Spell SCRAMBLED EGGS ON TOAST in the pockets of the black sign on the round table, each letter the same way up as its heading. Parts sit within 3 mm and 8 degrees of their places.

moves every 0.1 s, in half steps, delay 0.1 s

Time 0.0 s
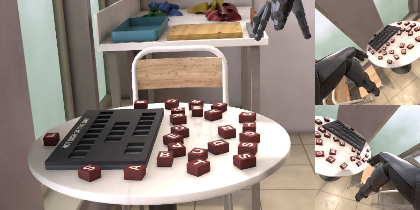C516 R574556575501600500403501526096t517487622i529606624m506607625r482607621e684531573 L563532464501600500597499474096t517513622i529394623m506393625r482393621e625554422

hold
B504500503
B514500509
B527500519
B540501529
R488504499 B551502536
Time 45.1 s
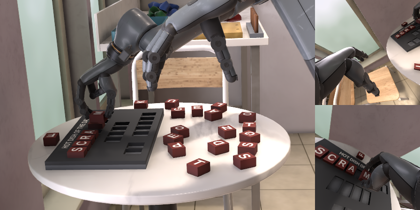C516 R457593544501600501401500514031t517522623i526570625m506570624r487542557e559524581 L510547443501600500600499500096t517513622i529394623m506393625r482393621e580570419

R491516494
R500512500
R502508500
hold
hold
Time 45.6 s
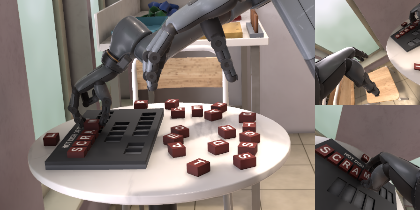C516 R455595543500600501401500510031t517522623i526570625m506570624r487542557e559526580 L510547443501600500600499500096t517513622i529394623m506393625r482393621e580570419

hold
R500510502500498500500t500506499i500496499m500497499
R499520504t499500500i500499500m500499500
R500518502500498500500t500499500i500501500m500501500
R500510500t500499500i500502500m500502500
Rt500499500i500503500m500503500
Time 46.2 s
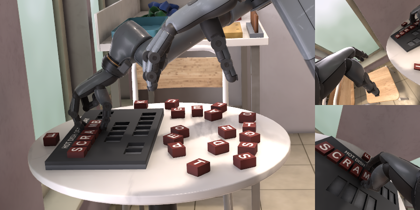C516 R455598544500600501400500509033t516520623i526570625m506570625r487542557e559527580 L510547443501600500600499500096t517513622i529394623m506393625r482393621e580570419

Rt500498500i500503500m500503500
Rt500496500i500503500m500503500
hold
Rt500496500
R502492500t501496500i500501500
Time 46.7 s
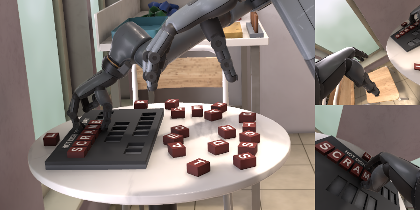C516 R455599544500600501400500509040t517518623i526575625m506575625r487542557e559527580 L510547443501600500600499500096t517513622i529394623m506393625r482393621e580570419

R504482501
R511472506500496500500t500501500i500501500m500501500r500499503
R527472513500488500500r500499505
R555482528500478500500m500501500r500499505
R580492543500470500500r500499506e563436550
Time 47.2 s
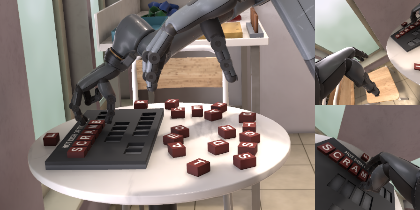C516 R458594545500600501400500505043t517516623i526576625m506576625r487541560e562524583 L510548443501600500600499500096t517513622i529394623m506393625r482393621e580570419

R596498550498464498500r500499505
R603500552498460498500
R607502554500460498500
R603502552500460498500
R582500542500468498500
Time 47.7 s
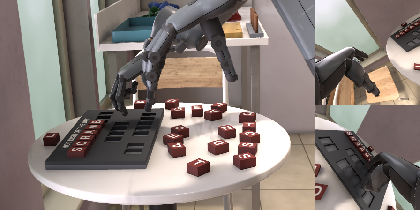C516 R484593558500600500404500472042t517517623i526576625m506576625r487540566e580503595 L510547443501600500600499500096t517513622i529394623m506393625r482393621e580570419

R559498531500478498500
R550500526500480498500
R550502524500482498500
R550502524500482498500
R552502526500480498500
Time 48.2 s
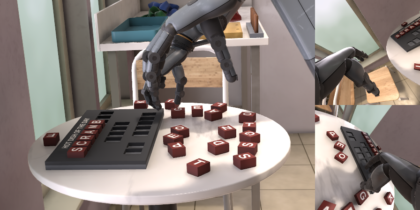C516 R503593568500600500414500449042t517517623i526576625m506576625r487540566e588484594 L510547443501600500600499500096t517513622i529394623m506393625r482393621e580570419

R552500524500480500500
R552500526500478498500
R562500532500474498500
R580500541500470498500
R585500544500466500500
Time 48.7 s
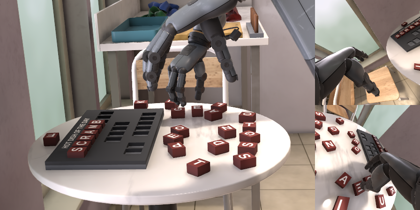C516 R519593576500600500426500432042t517517623i526576625m506576625r487540566e593477593 L510547443501600500600499500096t517513622i529394623m506393625r482393621e580570419

R575508538498470500500
R559514529498478498500
R532516518500488498500
R514512507500494498500
R505508503
